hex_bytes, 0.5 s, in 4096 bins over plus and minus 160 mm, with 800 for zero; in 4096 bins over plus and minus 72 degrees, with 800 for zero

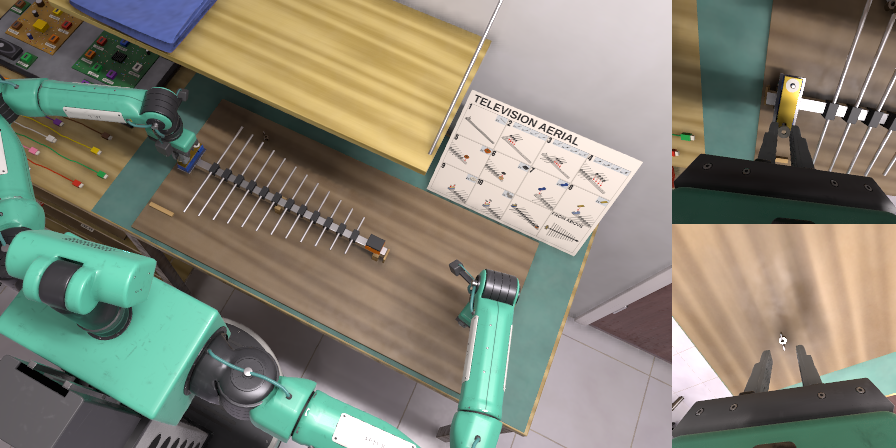R 363 1267 317, -1 100 -1, 64 1 77, 34. L -341 1238 712, 0 100 1, 89 0 -45, 17. Base. Camera 1343, 4 92 40, 100 -4 0

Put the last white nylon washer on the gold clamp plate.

800800800800800800B148058048108027FE810E2B800800800
